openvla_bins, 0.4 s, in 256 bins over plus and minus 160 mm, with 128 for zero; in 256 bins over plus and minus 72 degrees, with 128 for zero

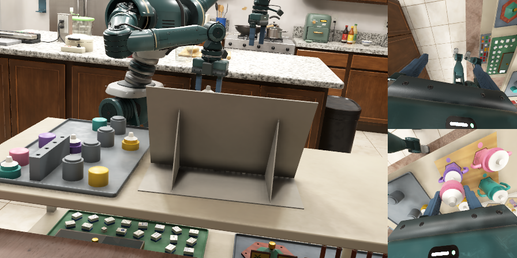R 45 -109 1468, -9 95 29, 95 16 -25, 53. L 272 -377 1935, -8 95 29, -47 22 -86, 110. Base. Camera 494, 8 -95 -29

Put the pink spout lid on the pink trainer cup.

156 126 127 130 100 119 100 128 128 128 128 128 128 255 128 128 128
